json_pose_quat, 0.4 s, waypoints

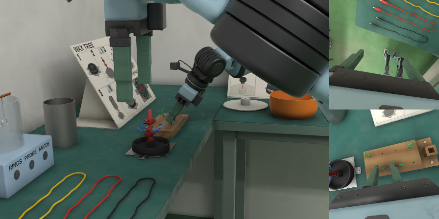R 518 -416 50, 57 -5 -82, -9 -100 0, 31. L 459 259 292, 0 0 -100, 0 -100 0, 110. Base. Camera 309 859 416, 17 -95 -26, -98 -17 -2
{"right": {"position": [0.518, -0.416, 0.050], "rotation": [0.015, 0.953, -0.045, 0.298], "gripper": 0.031}, "left": {"position": [0.459, 0.259, 0.292], "rotation": [0.001, 1.000, 0.000, 0.000], "gripper": 0.110}, "base": [0.000, 0.000, 0.000]}

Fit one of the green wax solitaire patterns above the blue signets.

{"right": {"position": [0.520, -0.416, 0.047], "rotation": [0.015, 0.952, -0.045, 0.303], "gripper": 0.027}}
